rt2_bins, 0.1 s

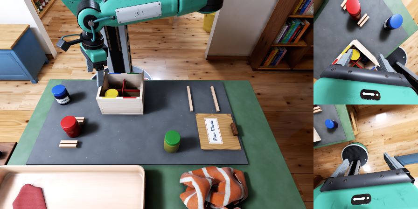R 405 -305 359, 0 0 -100, 0 -100 0, 110. L 565 82 165, 12 -16 -98, -81 -59 0, 80. Camera 1045 309 624, -61 0 -79, -2 100 1

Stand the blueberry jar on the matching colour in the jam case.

0 128 128 128 128 128 128 0 128 108 128 127 129 110 69
